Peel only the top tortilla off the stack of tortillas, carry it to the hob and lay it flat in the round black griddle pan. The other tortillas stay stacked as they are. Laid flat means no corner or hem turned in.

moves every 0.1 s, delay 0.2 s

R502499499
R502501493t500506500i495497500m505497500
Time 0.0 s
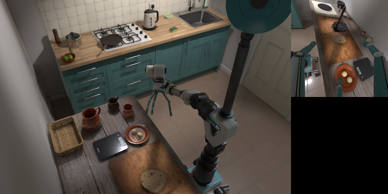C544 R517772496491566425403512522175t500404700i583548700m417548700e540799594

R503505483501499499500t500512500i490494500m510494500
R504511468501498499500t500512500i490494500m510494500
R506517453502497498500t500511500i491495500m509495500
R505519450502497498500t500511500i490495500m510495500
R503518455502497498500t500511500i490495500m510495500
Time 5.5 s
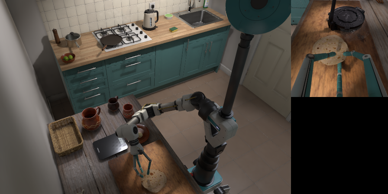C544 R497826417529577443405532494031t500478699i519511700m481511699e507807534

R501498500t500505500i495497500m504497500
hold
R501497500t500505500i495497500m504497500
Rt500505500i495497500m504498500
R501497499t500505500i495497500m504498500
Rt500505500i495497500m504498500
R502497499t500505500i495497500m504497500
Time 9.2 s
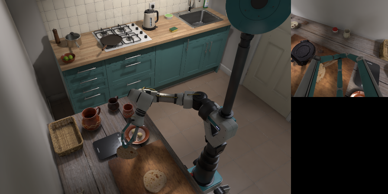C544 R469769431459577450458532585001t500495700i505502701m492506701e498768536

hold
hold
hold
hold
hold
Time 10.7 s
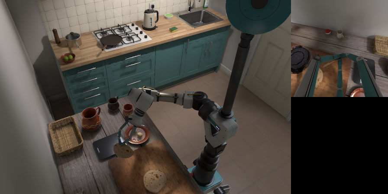C544 R465768433453577456469532589001t500495700i505502701m492506701e497766535

hold
hold
hold
B500499500
B500495499
B499488497
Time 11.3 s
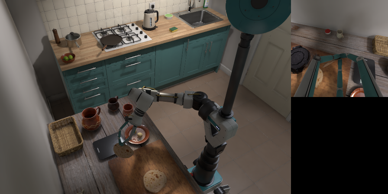C544 R465768433453577456469532589001t500495700i505502701m492506701e497766535

R501499502 B499481495
B499473494
B498466492
B498460490
B497454489
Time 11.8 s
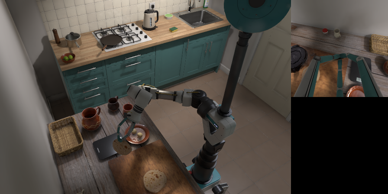C544 R462767442452577457470532590001t500495700i505502701m492506701e495766545

B497449487
B497445486
B497441485
B496437485
B496434484
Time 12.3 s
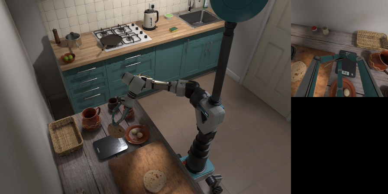C544 R450768474451577459474532591001t500495700i505502701m492506701e488766575

B496432483
B495430483
B495430483
B496431483
B496432483
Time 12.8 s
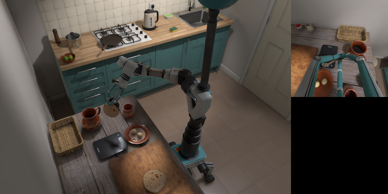C544 R436768519448577462480532592001t500495700i505502701m492506701e481767617

B496434483
B496437484
B496440485
B497444486
B497449488
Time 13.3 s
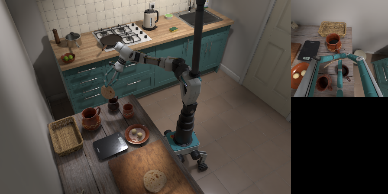C544 R426768566446577465486532593001t500496700i505502701m492507701e476766659

B497455489
B498461490
B499467492
B499474494
B499481495
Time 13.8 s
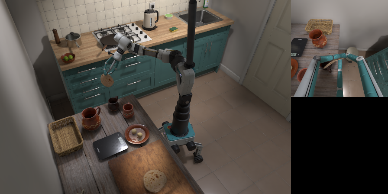C544 R420768600444576468490533594001t500496700i505502701m492507701e474766690

B499488497
B500495498
B503495494
B508489484
B514480473
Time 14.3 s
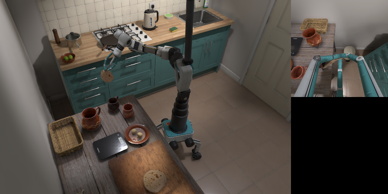C544 R418768611444577468491532594001t500496700i505502701m492507701e474766701

B519470463
B524462453
B528456444
B531452437
B533448432
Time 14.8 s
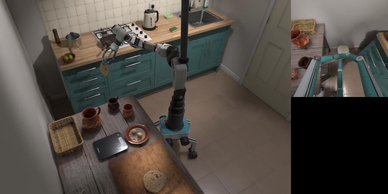C544 R408768639441577476502532595001t500496700i505502701m492507701e475767725

B534446428
B535444425
B535443425
B535444427
B533446430
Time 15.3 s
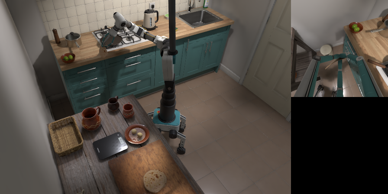C544 R398768704437577490524532592001t500496700i505502701m492507701e485767776

B531450434
B529455441
B525462449
B520469458
B515477469
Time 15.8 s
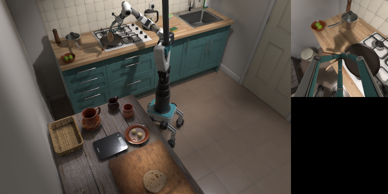C544 R407768783436577508549533581001t500496700i505502701m493507701e507766822

B511485480
B505493490
hold
hold
hold
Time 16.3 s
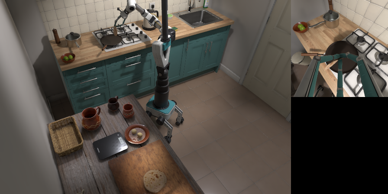C544 R416768810437577514557533575001t500496700i505502701m493507701e518766838

hold
R502499502500500500500
hold
hold
hold
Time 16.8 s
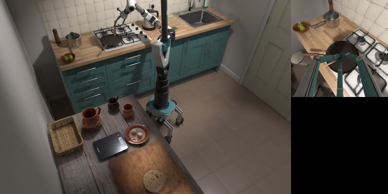C544 R416768809438577515557532575001t500496700i505502701m493507701e518766838

hold
hold
hold
hold
hold
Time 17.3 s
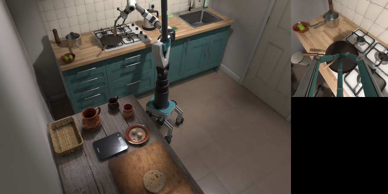C544 R416768810438577515557532575001t500496700i505502701m493507701e519766838

hold
R490502500500501500500
R478505503500502501500
R462509505501503501500
R451512507501504502500
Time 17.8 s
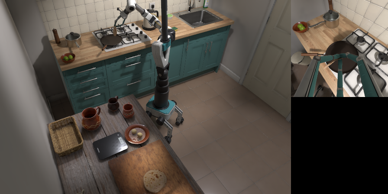C544 R415768810438577515557532575001t500496700i505502701m493507701e518766838

R445514508501504502500
R444515509501505502500
R445516509501505502500
R451519509501505502500
R469523507
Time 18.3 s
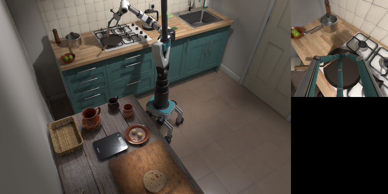C544 R395773814437576519561533572001t500496700i505502701m493507701e508767832

R490527505
R510527504
R521525502
R527522502500501501500
R529520501
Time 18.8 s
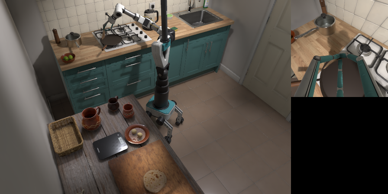C544 R384784817437575522564533570001t500496700i505502701m493507701e503771829

R530519501
R529520501
R528521501
R527521501e526518509
R524521501500500499500
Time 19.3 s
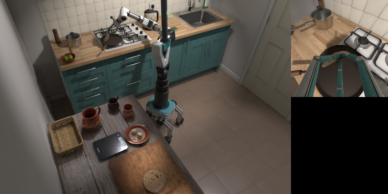C544 R395793819437574523564534569001t500496700i505502701m493507701e515778836

R521521501499499498500
R518520501
R517519501499500497500
R516518500
R514517500500500498500
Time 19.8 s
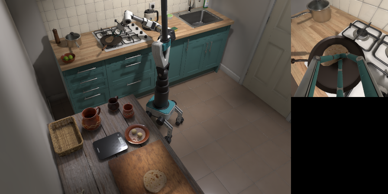C544 R405803820437575522564533569001t500496700i505502701m493507701e525784839

R510512499
R506506499500500499500
hold
hold
hold
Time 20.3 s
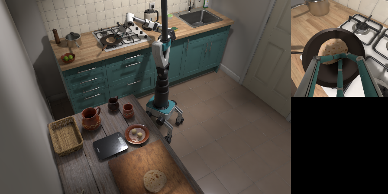C544 R411810820439576522565532569001t500496700i505502701m493507701e530786840

hold
R500498498t500506498i490495495m508492496
R500497498t500486500i508506498m492502498
R501496498t500466500i528517499m473513499
R502495498t500469500i535522499m467517499
R505493498t500473499m475514500
R508493498i512507499m483509500
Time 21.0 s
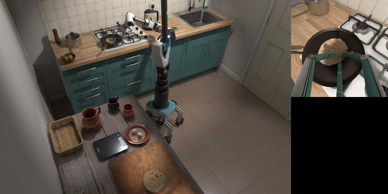C544 R411809820439577522565532569023t500480700i514508700m484510700e530786840

R512491498m486508501
R516487497m487507501
R521478496m489507500
R524468496m494504500
R528458495m503499500
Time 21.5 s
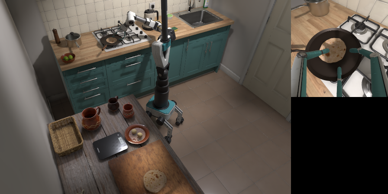C544 R415805820439577522565532569083t500453699i540523699m456525700e531785841

R530452495m506497500
R531449495m506497500
R532449495m503498500
R530450495
R528454495
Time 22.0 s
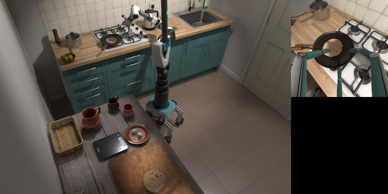C544 R427787819439576522565532569082t500453699i540523699m458524699e536777844

R523462495
R517472496
R510483497
hold
hold
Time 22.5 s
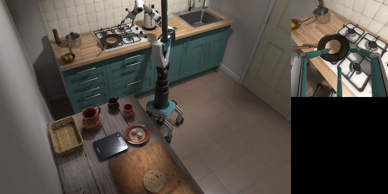C544 R438771818439576521565532569081t500453699i540523699m459524699e538768845

hold
hold
hold
hold
hold
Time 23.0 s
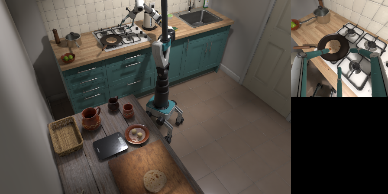C544 R438770818439577521565532569081t500453699i540523699m459524699e538767845

hold
hold
hold
hold
hold
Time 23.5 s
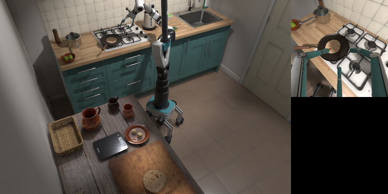C544 R438770818439577521565532569081t500453699i540523699m459524699e538767845

done
